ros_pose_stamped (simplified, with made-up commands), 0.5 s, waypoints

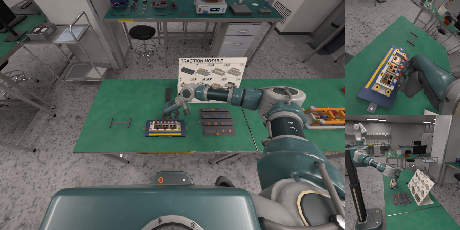R 443 11 76, -13 -6 -99, 0 100 -6, 3, tips 18 33 106, 18 59 108, 7 44 66, -10 42 59, -22 40 53. Base. Head 0 60. Camera 121 -3 688, 50 0 -87, 0 -100 0
pose: {position: {x: 0.4432, y: 0.0108, z: 0.0763}, orientation: {x: -0.003, y: -0.997, z: 0.028, w: 0.066}}
gripper: {position: 0.0030}
thumb: {thumb_x: 0.0175, thumb_y: 0.0334, thumb_z: 0.1062}
index: {index_x: 0.0182, index_y: 0.0587, index_z: 0.1078}
middle: {middle_x: 0.0067, middle_y: 0.0441, middle_z: 0.0661}
ring: {ring_x: -0.0101, ring_y: 0.0417, ring_z: 0.0590}
little: {little_x: -0.0216, little_y: 0.0404, little_z: 0.0534}
base: {forward: 0.0000, left: 0.0000, turn_left: 0.000}
head: {pan: 0.002, tilt: 1.050}

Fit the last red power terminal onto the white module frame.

pose: {position: {x: 0.4413, y: 0.0154, z: 0.0576}, orientation: {x: -0.003, y: -0.997, z: 0.027, w: 0.066}}
gripper: {position: 0.0005}
thumb: {thumb_x: 0.0175, thumb_y: 0.0362, thumb_z: 0.1043}
index: {index_x: 0.0183, index_y: 0.0558, index_z: 0.1063}
middle: {middle_x: 0.0067, middle_y: 0.0441, middle_z: 0.0660}
ring: {ring_x: -0.0104, ring_y: 0.0412, ring_z: 0.0597}
little: {little_x: -0.0207, little_y: 0.0403, little_z: 0.0541}
base: {forward: 0.0002, left: 0.0000, turn_left: 0.000}
